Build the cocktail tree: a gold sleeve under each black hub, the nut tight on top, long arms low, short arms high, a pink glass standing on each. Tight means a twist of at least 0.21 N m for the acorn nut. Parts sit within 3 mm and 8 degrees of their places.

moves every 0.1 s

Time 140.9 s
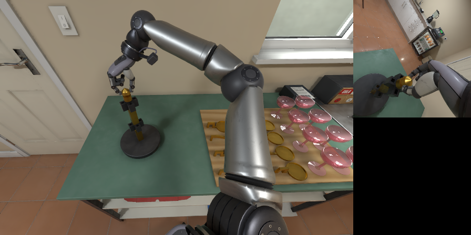C546 R454564347500600500406500466014t512520604i513556605m505537564r492534556e535540320 E463546

Rt502496500i499504500
Rt497497500i503503500
Rt490500500i510500500
Rt484505500i514495500
Rt485508500i513493500
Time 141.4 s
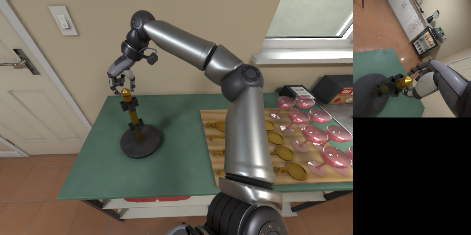C546 R454564347500600500406500466017t504518604i521558606m505537564r492534556e535540320 E463546

Rt493509500i506492500
Rt502510500i499491499
Rt508511499i494489497
Rt509507500
Rt509506500i495493498
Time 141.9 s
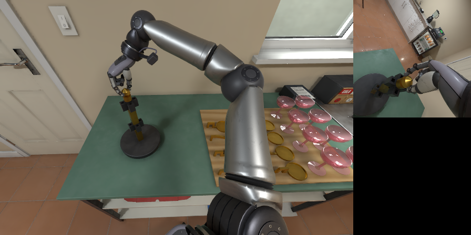C546 R454564347500600500406500466004t499527604i526549605m505537564r492534556e535540320 E463546

Rt509505500i494494498
Rt510505499
Rt511506498i494494497
Rt512507498i494493497
Rt512508498i493493497
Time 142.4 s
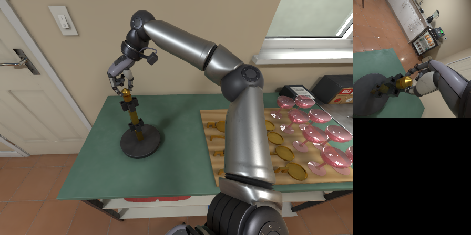C546 R454564347500600500406500466010t504523604i521553606m505537564r492534556e535540320 E463546

Rt511509498i493492497
Rt510510497
Rt506500500i497500500
Rt504498500i499502500
Rt502496500i499504500
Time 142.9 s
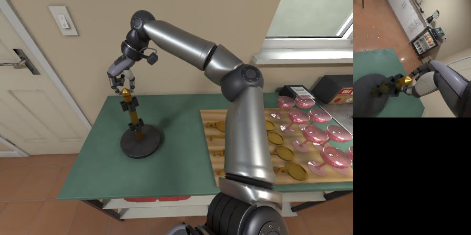C546 R454564347500600500406500466015t513519605i513557606m505537564r492534556e535540320 E463546

Rt499497499i501503499
Rt492499499i506501499
Rt486503500i512497500
Rt484507500i514494500
Rt490508500i510493500
